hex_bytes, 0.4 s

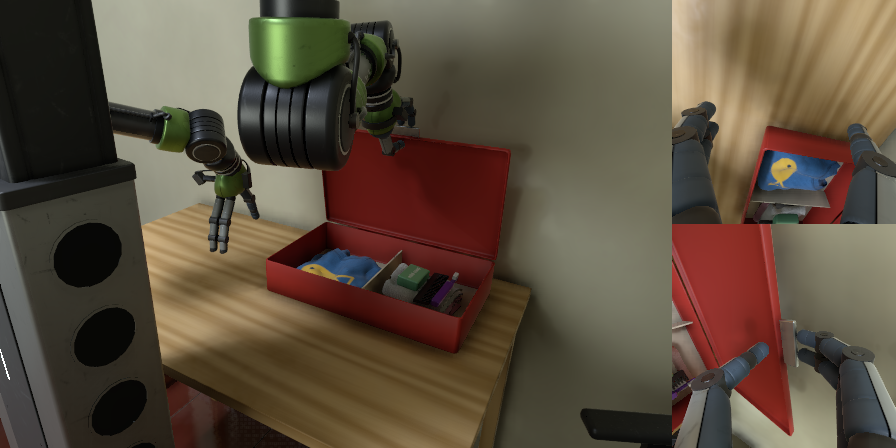R 138 192 946, 46 45 77, 23 -89 39, 30, tips 0 -25 145, 12 22 146, -12 22 146. L -203 405 926, 4 100 6, 32 -7 94, 126, tips 0 80 143, 12 -79 143, -12 -80 143. Base. Camera 527, 1 39 92, 100 -2 0

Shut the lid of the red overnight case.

80C8797AE800800800BFD800800800800822808800825801800804802800800800013800800800800800800800800800800800800
